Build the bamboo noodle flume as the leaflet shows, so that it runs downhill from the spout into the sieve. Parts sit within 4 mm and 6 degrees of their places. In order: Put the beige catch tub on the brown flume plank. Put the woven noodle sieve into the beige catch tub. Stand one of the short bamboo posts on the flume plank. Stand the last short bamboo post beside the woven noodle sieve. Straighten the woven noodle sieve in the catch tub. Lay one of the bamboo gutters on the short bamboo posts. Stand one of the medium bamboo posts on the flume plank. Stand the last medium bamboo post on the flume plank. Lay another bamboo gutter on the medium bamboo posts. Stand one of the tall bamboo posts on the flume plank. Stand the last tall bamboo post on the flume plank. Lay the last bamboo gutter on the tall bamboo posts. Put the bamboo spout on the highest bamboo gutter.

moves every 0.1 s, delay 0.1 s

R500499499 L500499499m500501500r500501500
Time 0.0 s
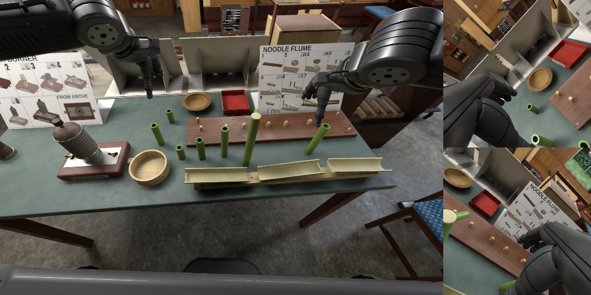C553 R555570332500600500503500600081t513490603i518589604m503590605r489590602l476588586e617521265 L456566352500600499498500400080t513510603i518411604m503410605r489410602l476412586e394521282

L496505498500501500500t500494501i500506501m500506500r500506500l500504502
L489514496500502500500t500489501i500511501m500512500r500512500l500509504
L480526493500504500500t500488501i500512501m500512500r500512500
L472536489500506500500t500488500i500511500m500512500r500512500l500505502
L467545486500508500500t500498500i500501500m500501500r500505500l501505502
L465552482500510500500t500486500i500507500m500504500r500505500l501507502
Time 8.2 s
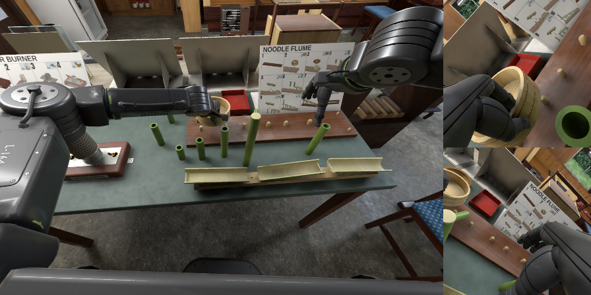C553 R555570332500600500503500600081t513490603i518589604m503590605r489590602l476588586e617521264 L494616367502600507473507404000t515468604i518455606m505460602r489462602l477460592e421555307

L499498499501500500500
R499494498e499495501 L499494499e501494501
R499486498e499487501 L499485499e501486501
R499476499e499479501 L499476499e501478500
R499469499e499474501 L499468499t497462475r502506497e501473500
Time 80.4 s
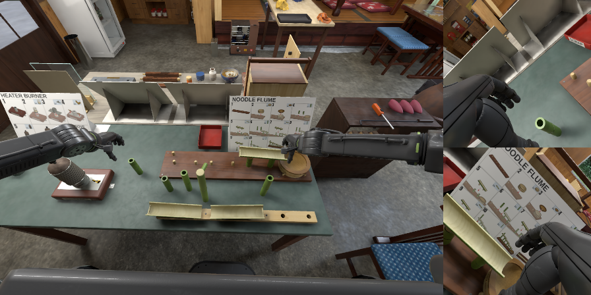C553 R569638346501600500502500600072t513497605i518581606m503582606r489582602l477582589e617554275 L401639348500600499506499400058t512496605i518426605m503425605r489425602l477424591e378559265

R549466450 L490557524501487501500
R549467451 L492551521501489501500
R546468452 L493542518501491501500
R541472457500499501500 L495528512
R534476464 L497515506
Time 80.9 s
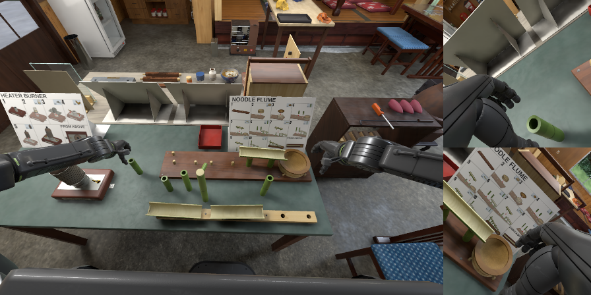C553 R588625328500600500502500600072t513497605i518581606m503582606r489582602l477582589e629553244 L397660357500600499522499402058t512496605i518426605m503425605r489425602l477424591e386569277

R523484475
hold
hold
hold
hold
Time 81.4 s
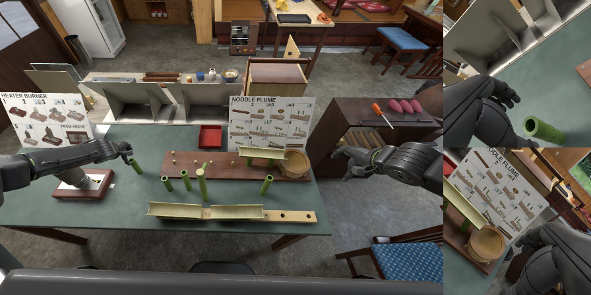C553 R595620320500600500501500600072t513497605i518581606m503582606r489582602l477582589e630554234 L396662358500600500523500403058t512496605i518426605m503425605r489425602l477424591e387571279

hold
hold
hold
hold
L499500499
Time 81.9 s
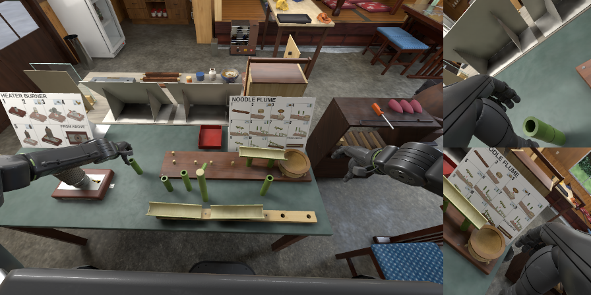C553 R595620320500600500502500600072t513497605i518581606m503582606r489582602l477582589e630554233 L396662358500600500523500403058t512496605i518426605m503425605r489425602l477424591e387571278

hold
hold
R500499498
hold
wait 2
L500506499t500496500i500505500m500505500r500505500l500505500
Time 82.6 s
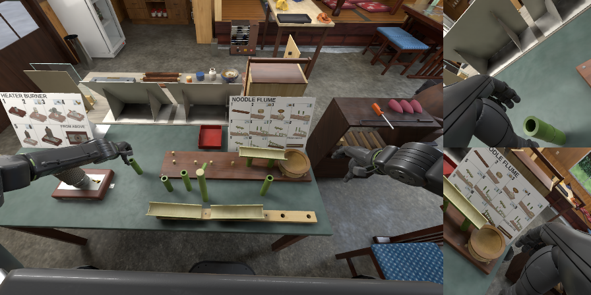C553 R595620320500600500502500600072t513497605i518581606m503582606r489582602l477582589e630554233 L396662358500600500523500403058t512496605i518426605m503425605r489425602l477424591e387571278

L500513499l500505500
L500521498t500496500m500505500r500505500l499504500
L500525499t500496500i500505500m500505500r500505500l499500499
L500524498t500496500i500505500m500505500r500505500l499498498
L500521499t500496500i500505500m500505500r500505500
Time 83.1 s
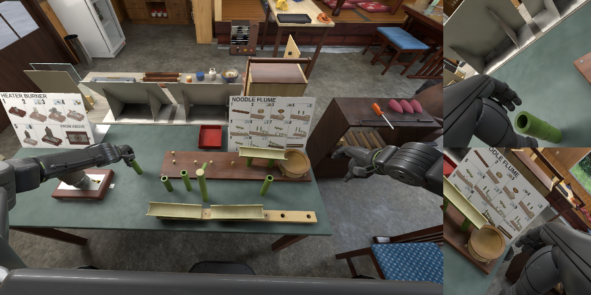C553 R595620320500600500502500600072t513497605i518581606m503582606r489582602l477582589e630554233 L396670358500600500523500403044t512490605i518433605m503433605r489433602l477431593e390576280

L500513498t500496500i500505500m500505500r500505500
Lt500496500i500505500m500505500r500505500l500502499
L500502499t500496500i500505500m500505500r500505500l500505500
Lt500496500i500505500m500505500r500505500l500506500
Lt500495500i500505500m500505500r500505500l500506500
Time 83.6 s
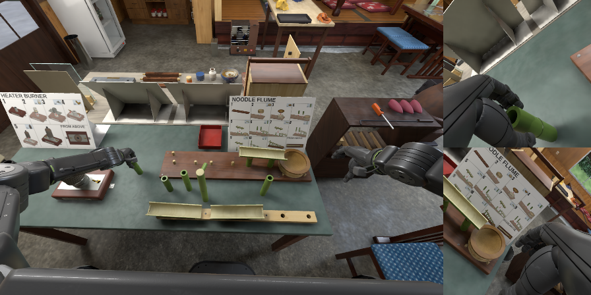C553 R595620320500600500502500600072t513497605i518581606m503582606r489582602l477582589e630554233 L396673358500600500523500403031t513485605i518441605m503441605r489441602l477435592e392578281

Lt500495500i500506500m500505500r500505500l500506500
Lt500495500i500506500m500505500r500505500l500505500
Lt500495500i500506500m500505500r500505500l500505500
Lt500498500i500502500m500501500r500506500l500506500
Lt501492498i500503498m500501499l500508500
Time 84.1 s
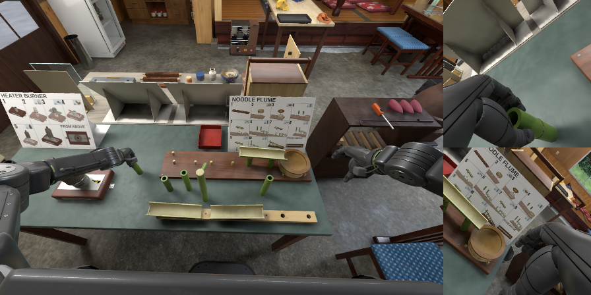C553 R595620320500600500502500600072t513497605i518581606m503582606r489582602l477582589e630554233 L396673358500600500523500403023t513482605i518446606m503446606r489448602l477443592e392578281

Lt501486496i499506497m500502498
Lt501483495i499508497m500503498
Lt501485496i499509497m500504498
Li500511497m500505498r500501500l500501500
L500497499
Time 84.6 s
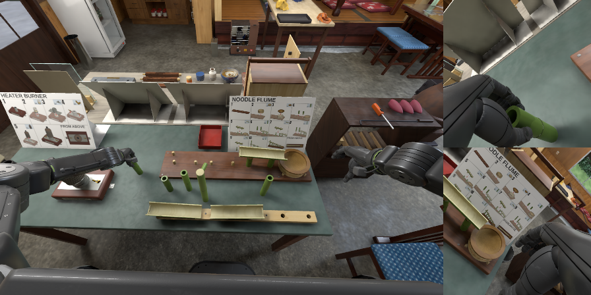C553 R595620320500600500502500600072t513497605i518581606m503582606r489582602l477582589e630554233 L396673358500600500523500403020t512478604i517445605m503445605r489451602l477449592e392578281

L501488499m501505499
L503476500
L511463503500501500500
L521455506500502500500e490473500
L535455512500503500500e497476507
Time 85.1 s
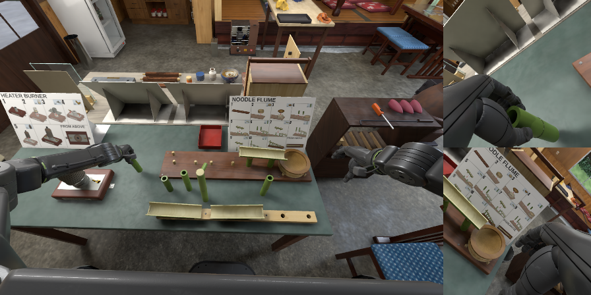C553 R595620320500600500502500600072t513497605i518581606m503582606r489582602l477582589e630554233 L399664359499600500523500403020t512479604i518446605m504446605r489452602l477450591e389573279

L547461517500504500500e505482513
L558471520500504499500e515492522
L564480523500504499500e523498527
L567488523500504500500e530503531
L568493523500505500500e535506532
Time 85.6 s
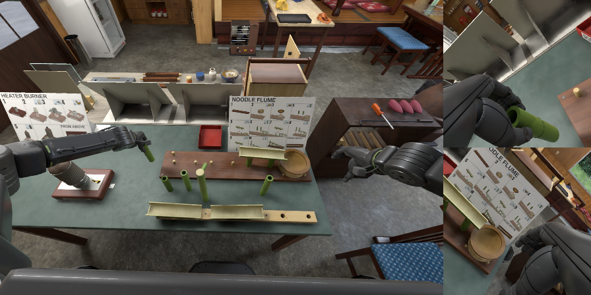C553 R595620320500600500502500600072t513497605i518581606m503582606r489582602l477582589e630554233 L420653367500600500518500402020t512479604i518446605m504446605r489452602l477450591e394569287

L569497520500505500500e538508531
L570498518500505500500e541509530
L572499514500505500500e542509527
L572499511501504500500e543509524
L572499506501504500500e544508522
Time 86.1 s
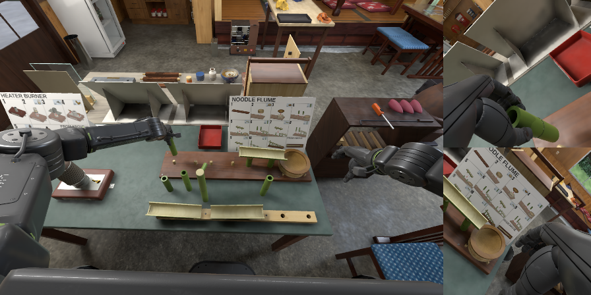C553 R595620320500600500502500600072t513497605i518581606m503582606r489582602l477582589e630554233 L447652374499600499511499401020t512479604i518446605m504446605r489452602l477450591e409572298

R499499499 L572499502501505500500
L572499498500505499500
L572499494500505499500
L572499490500504499500e546507513
L571499487500504500500t503486496
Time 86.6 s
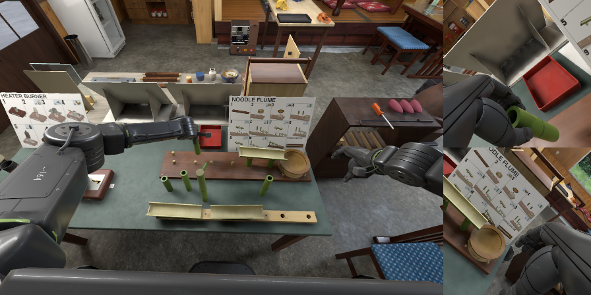C553 R595620320500600500502500600072t513497605i518581606m503582606r489582602l477582589e630554233 L479653374500600499505500400020t512479604i518446605m504446605r489452602l477450592e426576305

L571499485500504500500
L570500484500504500500
L568503483501504500500e552509503
L564508484501504500500e553510499
L552516486
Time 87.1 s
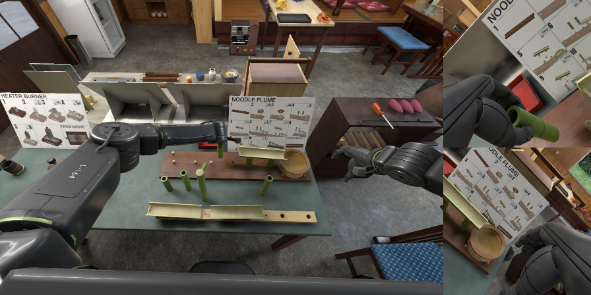C553 R595620320500600500502500600072t513497605i518581606m503582606r489582602l477582589e630554233 L503654369499600500500500400020t514479604i518446605m504446605r489452602l477450591e445579307

L538522490500502499500
L522518493
hold
L503504498501501500500
hold
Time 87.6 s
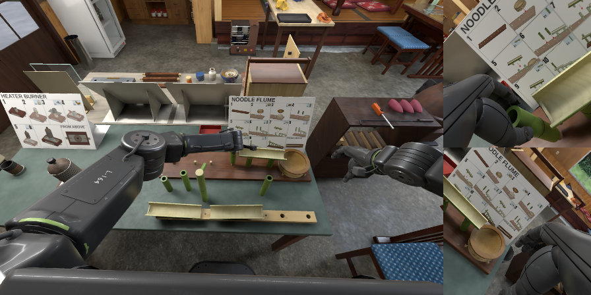C553 R594620320500600500501500600072t513497605i518581606m503582606r489582602l477582589e629554233 L513660367500600500498500400020t514479604i518446605m504446605r489452602l477450591e455583305

hold
hold
Lt500486497
L500498499
L500498499501500500500
L500500499
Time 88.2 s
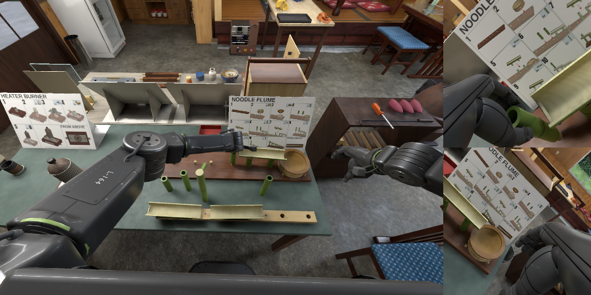C553 R594620320500600500502500600072t513497605i518581606m503582606r489582602l477582589e629554233 L513660367499600500497500400020t513479604i518446605m504446605r489452602l477450591e455583305

L500502498
L500505498
L499506499
L499506499
L499506499
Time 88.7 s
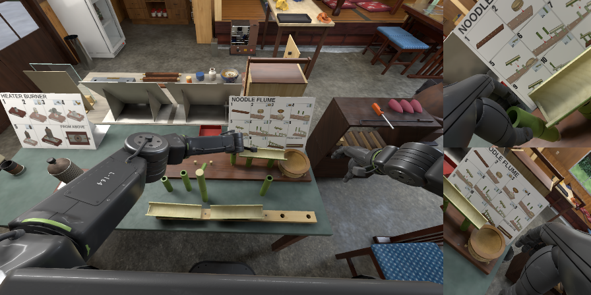C553 R594620320500600500502500600072t513497605i518581606m503582606r489582602l477582589e629554233 L514662367499600501497501400020t512479605i518446605m504446605r489452602l477450591e457584304

L499507499t502485496
L499507498
L498507499
L499507499e506509495
L499507499e506510494
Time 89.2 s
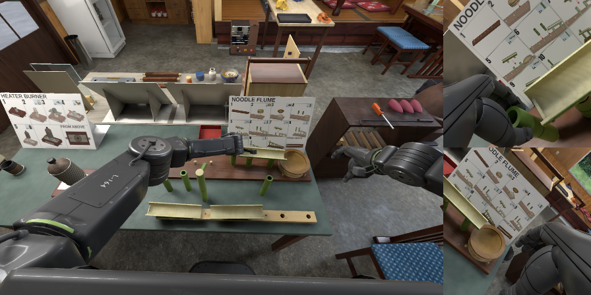C553 R594620320500600500502500600072t513497605i518581606m503582606r489582602l477582589e629554233 L514665367499600501497501400020t513479605i518446605m504446605r489452602l477450591e458586303

L499507498e506510494
L499507498e506508494
L498506499e506507495
hold
L498502499
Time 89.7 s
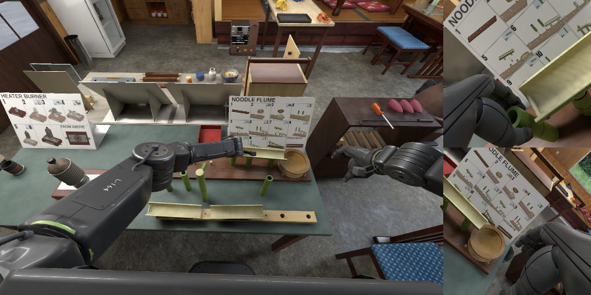C553 R594620320500600500502500600072t513497605i518581606m503582606r489582602l477582589e629554233 L514668367499600501497501400020t513479605i518446605m504446605r489452602l477450591e460590301

hold
L499500498
hold
Lt503486496m500505498
Lt502489498i499508498m500504499
Lt501496499i500503499m500501499
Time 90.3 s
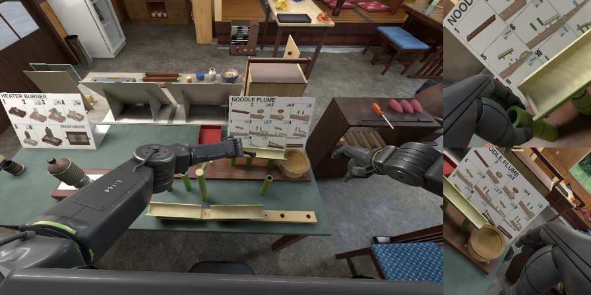C553 R594620320500600500502500600072t513497605i518581606m503582606r489582602l477582589e629554233 L514668367499600501497501400020t513479604i518446605m504446605r489452602l477450591e460590301

L499499499t499500500i500499500m500499500r500499500
L499498499t499501500i500499500m500498500r500498500l500498500e501504498
L499496499t500502500i500498500m500498500r500497500l500497500e500505498
L498488499t500502500i500498500m500497500r500497500l500496500
L497477499t500505500i500494500m500494500r500493500l500493500
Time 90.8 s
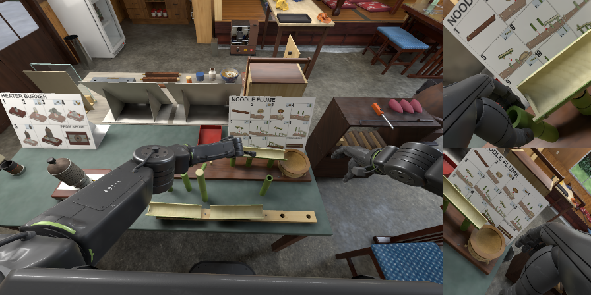C553 R594620320500600500502500600072t513497605i518581606m503582606r489582602l477582589e629554233 L514668367499600501497501400025t513481605i518443606m504444605r489450602l477448592e459591300

L490465499t500509500i500489500m500489500r500485500l499486501
L480459499t500513500i499485500m500485500r500480500l499480500
L463465499t500511500i499487500m500487500l500483500
L446476499r500489500l501491499e443486506
L434487499l501497499e439489500
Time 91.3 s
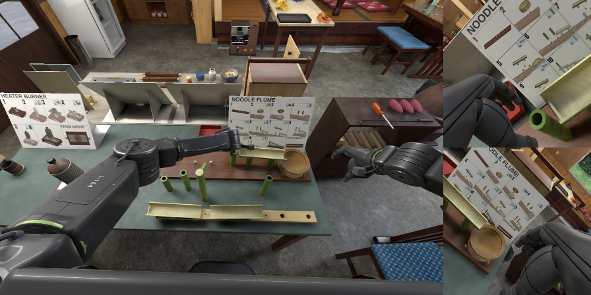C553 R594620320500600500501500600072t513497605i518581606m503582606r489582602l477582589e629554233 L507655367499600501497501400055t512494605i518427606m503427605r489429602l476425592e443586304

L428495498e438489495
L427499494
L427500489499500500500l500498499
L429501482
L431501476
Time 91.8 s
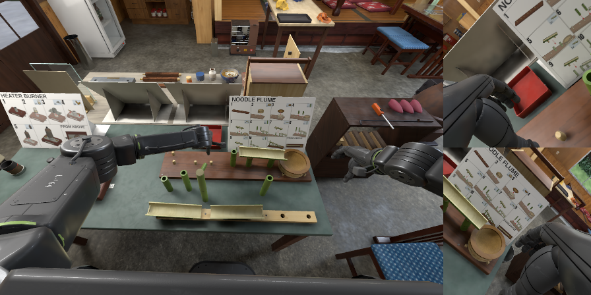C553 R595620320500600500502500600072t513497605i518581606m503582606r489582602l477582589e630554233 L478654364499600501497501400058t512496605i518425606m503425605r489425602l477426592e419582299

L434501468e442489471
L437501461
L441502455
L445503451
L448506449
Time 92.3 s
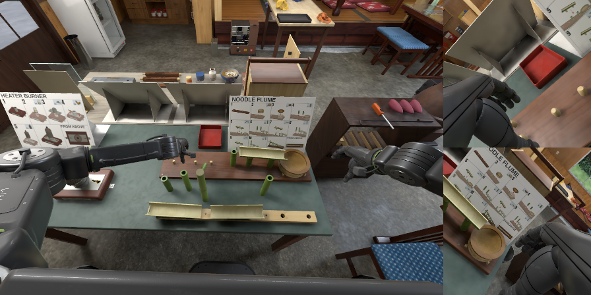C553 R595620320500600500502500600072t513497605i518581606m503582606r489582602l477582589e630554233 L456654352499600501497501400058t512496605i518425606m503425605r489425602l477427592e397578286

L453511451
L462519460
L472524470
L483520482
L491513490
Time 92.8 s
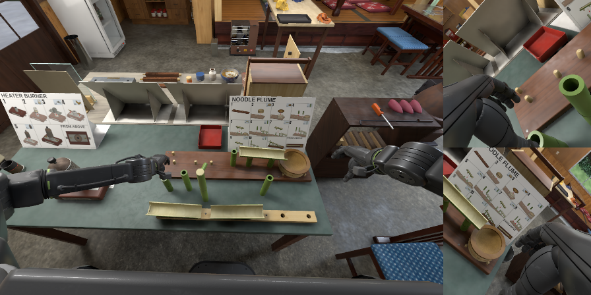C553 R595620320500600500501500600072t513497605i518581606m503582606r489582602l477582589e630554234 L440660337500600501497501400058t512496605i518425606m503425605r489425602l477427592e387578274

L497505496499500500500
hold
hold
hold
L500506498t500498500i500501500m500503500r500502500l499500500
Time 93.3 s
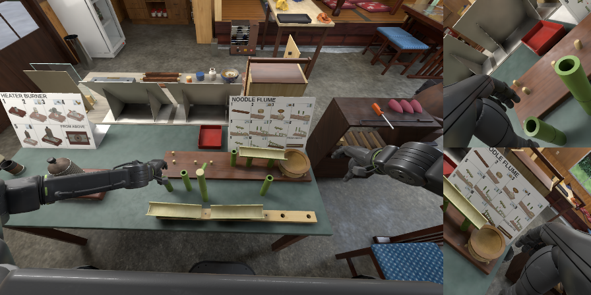C553 R595620320500600500502500600072t513497605i518581606m503582606r489582602l477582589e630554233 L439662335499600500497500400058t512496605i518425606m503425605r489425602l477427592e386578273

L500513498t500496500i500503500m500505500r500505500l500503500
L500521498t500496500m500505500l500502499e507509504
L500525499t500496500i500503500m500505500r500505500e509511505
L500525498t500496500i500503500m500505500r500505500e509512505
L500521498t500496500i500504500m500505500r500505500l499502499
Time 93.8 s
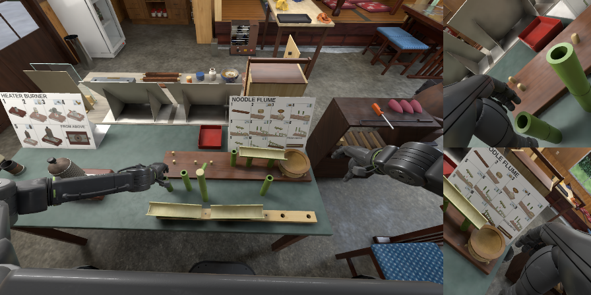C553 R595620320500600500502500600072t513497605i518581606m503582606r489582602l477582589e630554233 L439670335500600500497500400048t513491605i517429606m503432605r489432602l477430592e389582274

L499514499t500496500i500504500m500505500r500505500l500505500
Lt500496500i500504500m500505500r500505500l500506500
Lt500496500i500505500m500505500r500505500l500506500
Lt500496500i500505500m500505500r500506500l500506500
Lt500496500i500506500m500505500r500506500l500505500
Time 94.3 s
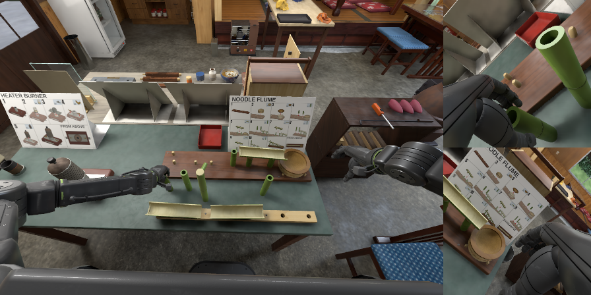C553 R595620320500600500502500600072t513497605i518581606m503582606r489582602l477582589e630554233 L439673335500600500497500400035t513486605i517436606m504440605r489440602l477438591e390584275

Lt500495500i500506500m500505500r500506500l500505500
Lt500495500i500507500m500505500r500506500l500505500
Lt500495500i500507500m500505500r500506500l500505500
Lt500495500i500507500m500505500r500506500l500505500
Lt500499500i500507500m500500499r500506500l500505500
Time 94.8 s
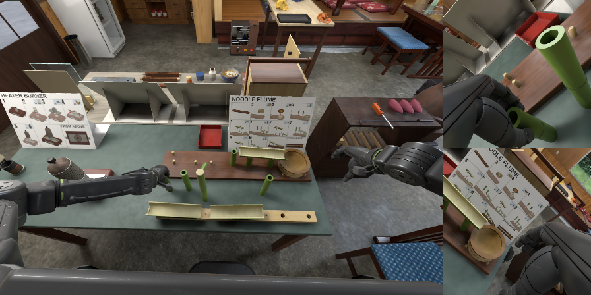C553 R595620320500600500502500600072t513497605i518581606m503582606r489582602l477582589e630554233 L439673335499600500497500400022t513481605i517446606m503446606r489450603l477446591e390584275

Lt500497499i500502499m500501499l500505500
Lt500491498i500504498m500503499l500504500
Lt501484496i500505498m500504499
Lt501487497
Li500506498m500505498
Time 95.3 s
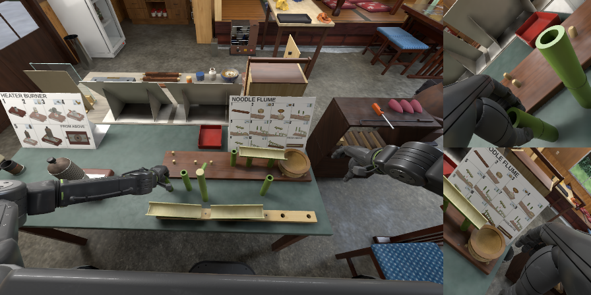C553 R595620320500600500502500600072t513497605i518581606m503582606r489582602l477582589e630554233 L439673335499600500497500400020t513479604i518446606m503446606r489453602l477451591e390584275

Li499507498
hold
hold
hold
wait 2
L500488500500499500500
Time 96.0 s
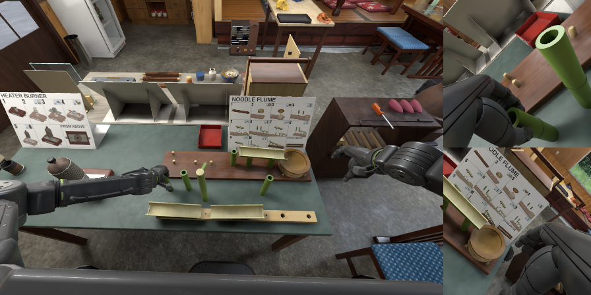C553 R595620320500600500502500600072t513497605i518581606m503582606r489582602l477582589e630554233 L439673335499600500497500400020t513479604i517447605m503446605r489453602l477451591e390584275

L500475501500497500500
L503459507500494500500
L507450515500492500500
L514451529500489500500t500487497i500507498m501506498e507484520
L521459543500487500500t500486497i500508498
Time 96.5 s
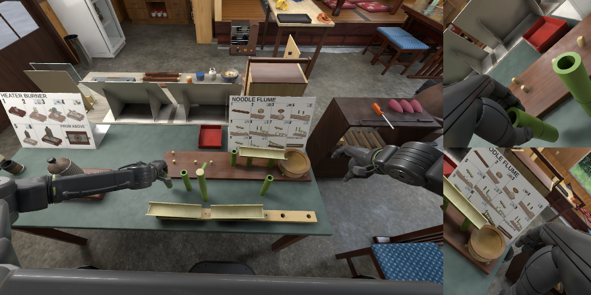C553 R595620320500600500502500600072t513497605i518581606m503582606r489582602l477582589e630554234 L440661338499600500504500400020t513479604i517447605m503446605r489453602l477451591e389578276

L528472554499486501500t500487497
L535484559499485501500t500489497i500506498
L544492556499485501500t501487497i500507498
L553496548500484500500t501486496i499508497e565512544
L562498535500484500500t501484496m500507498e570512539
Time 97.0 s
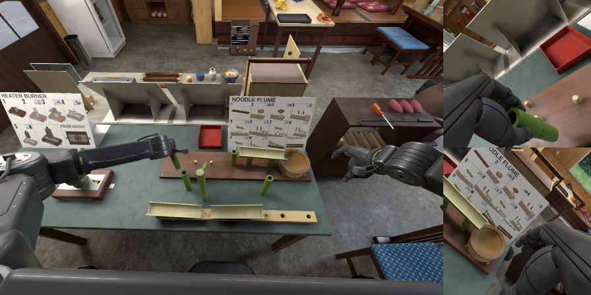C553 R595620320500600500502500600072t513497605i518581606m503582606r489582602l477582589e630554233 L452653359499600498523498403020t513479605i518447605m504446605r489453602l477451591e406581293

L568499524501484501500e574512533
L571502514501485501500m500507497e576513525
L569508508501487501500e576514517
L557517503500489500500
L542523501500491500500
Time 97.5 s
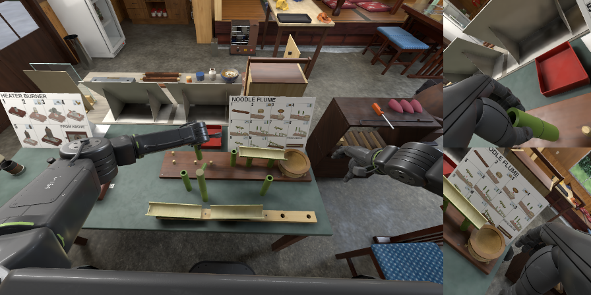C553 R595620320500600500502500600072t513497605i518581606m503582606r489582602l477582589e630554233 L478654368499600497542498409019t513479605i517447605m503446605r489453602l477451591e434586303

L525520499
hold
hold
hold
hold
